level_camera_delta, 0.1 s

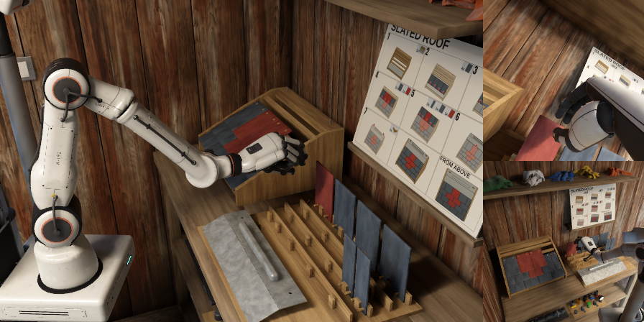R 123 720 1356, 68 64 34, 63 -76 17, 18, tips 22 47 177, 34 87 178, 9 86 178, -14 57 94, -31 55 85. Base. Camera 928, -2 46 89, 100 4 0

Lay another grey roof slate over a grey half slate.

R531492458495502503499t500500500i499500500m500500500r500500500l500500500 B500500500
